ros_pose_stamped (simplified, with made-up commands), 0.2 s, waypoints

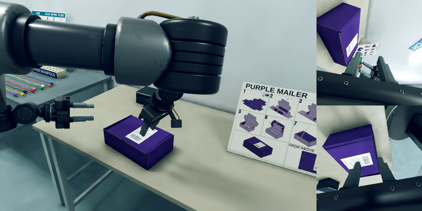R 496 -171 163, -10 41 -91, -96 -29 -2, 40. L 361 28 176, 96 -24 -15, 17 5 98, 40. Base. Camera 176 -698 567, 50 74 -45, 83 -56 2
right_pose: {position: {x: 0.4963, y: -0.1712, z: 0.1634}, orientation: {x: -0.784, y: 0.582, z: 0.166, w: 0.138}}
right_gripper: {position: 0.0400}
left_pose: {position: {x: 0.3613, y: 0.0282, z: 0.1763}, orientation: {x: 0.577, y: 0.492, z: 0.378, w: 0.531}}
left_gripper: {position: 0.0395}
base: {forward: 0.0000, left: 0.0000, turn_left: 0.000}

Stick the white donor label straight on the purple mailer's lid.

right_pose: {position: {x: 0.5047, y: -0.2477, z: 0.1943}, orientation: {x: -0.782, y: 0.585, z: 0.164, w: 0.138}}
left_pose: {position: {x: 0.3624, y: 0.0286, z: 0.1758}, orientation: {x: 0.577, y: 0.493, z: 0.379, w: 0.530}}
base: {forward: 0.0001, left: 0.0000, turn_left: -0.001}
